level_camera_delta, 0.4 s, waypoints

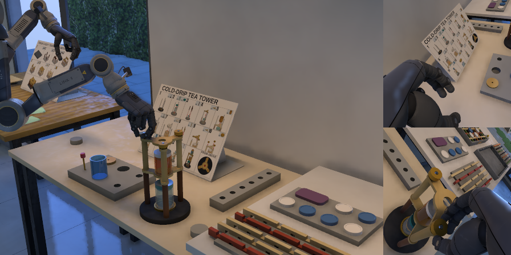R -161 510 1329, 0 100 0, 93 0 -37, 17, tips 19 29 124, 21 68 126, 6 52 122, -11 43 56, -22 42 51. L -514 376 1863, 1 91 -42, -100 0 -3, 32, tips 15 -24 124, 24 -70 125, 6 -70 125, -10 -40 66, -21 -39 60. Base. Camera 772, -1 35 94, 100 2 0

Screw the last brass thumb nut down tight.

R501500501500500500521t496495500i503507499m500524503r500498507l501498506 L500500500500500500501i500499500m500501500r500500499l500500500 B500500500
